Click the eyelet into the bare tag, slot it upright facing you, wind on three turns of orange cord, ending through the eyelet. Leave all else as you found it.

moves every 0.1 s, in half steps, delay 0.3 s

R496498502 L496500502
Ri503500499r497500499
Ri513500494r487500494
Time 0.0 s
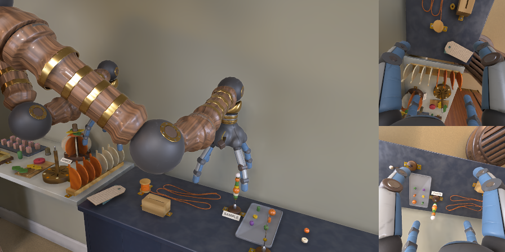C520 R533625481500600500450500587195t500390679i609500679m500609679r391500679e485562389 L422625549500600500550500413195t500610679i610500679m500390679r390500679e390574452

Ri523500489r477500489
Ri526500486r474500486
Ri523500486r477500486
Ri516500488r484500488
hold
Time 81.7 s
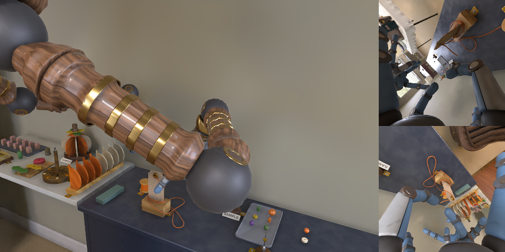C520 R497632491467589532419456539031t500474663i646500657m500525663r356500660e515563365 L474625529555563444442576529030t500525663i646500657m500475662r354500657e336585536

R516580548480486478500e513490620 L432474524e454496509
R511580547483488479500e502498614 L439478521e461498505
R504574546486492482500 L453484513
R497568545490494482500 L471490508
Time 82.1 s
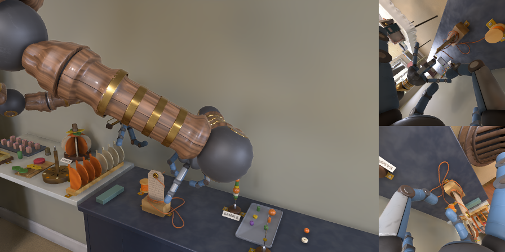C520 R502651502478596514410474536034t500473663i646500657m500527663r356500659e519562389 L460621535555562445443577529030t500525663i646500657m500475662r354500657e324587537

R490566543493496483500 L486494502
R487564542496496484500
R487556540496498486500
R488546533497498488500e474512563
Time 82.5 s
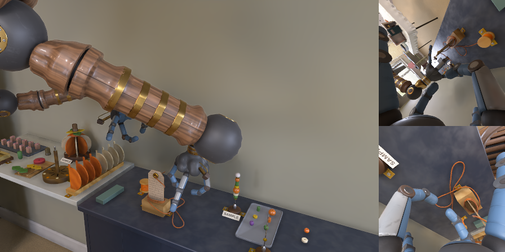C520 R502667512489599504406488532034t500473663i646500657m500527663r356500659e516565409 L453618537555562444443577529030t500525663i646500657m500475662r354500657e319588537

R491530521e482508544
R496516510 L497498499
hold
hold
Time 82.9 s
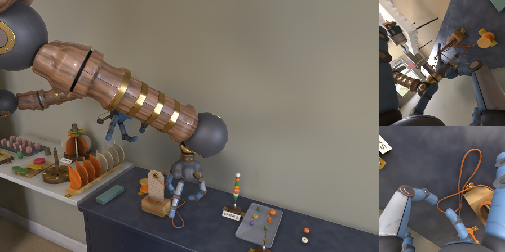C520 R500678519496600501405496531034t500473663i646500657m500527663r356500659e511568422 L453618538555562444443576529030t500525663i646500657m500475662r354500657e319587537

R497498499
hold
R497498499499500498500
hold
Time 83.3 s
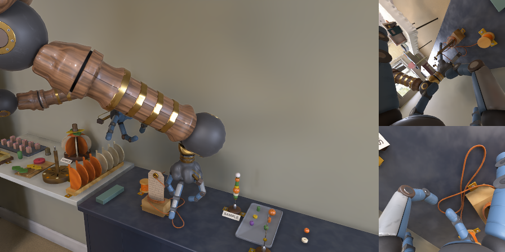C520 R500679520496600502405496531034t500473663i646500657m500527663r356500659e510568422 L453618537555562444443576529030t500525663i646500657m500475662r354500657e319587537

hold
R497502499t500503500m500497500r498500498
R497508499t500505500m500495500
R496514500t500505500m500495500
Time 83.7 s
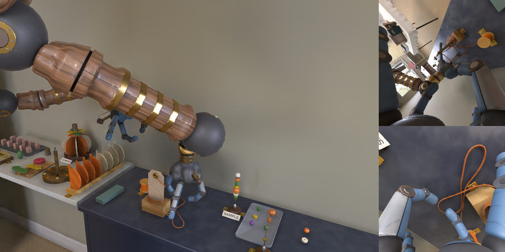C520 R500679520497600501405497531034t500473663i646500657m500527663r356500659e510568422 L453618538555562444443576529030t500525663i646500657m500475662r354500657e319587537

R496518500t500505500m500494500
R496518500t500505500m500494500
R497516499t500505500m500494500
R497510499t500505500m500494499
